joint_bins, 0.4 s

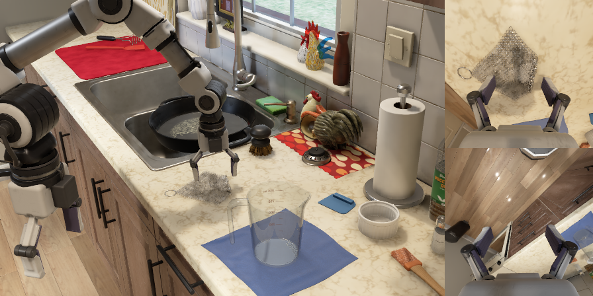R joints 151 0 94 0 -56 0, 564 -247 264, 0 0 -100, 0 100 0, 96. L joints 123 18 86 -16 -37 -67, 602 381 35, 0 -1 -100, 90 44 0, 86. Torso joints 720. Camera 1001 -791 759, -27 84 -46, 96 28 -5

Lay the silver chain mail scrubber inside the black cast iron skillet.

128 128 128 128 128 128 255 125 128 128 128 130 128 236 128
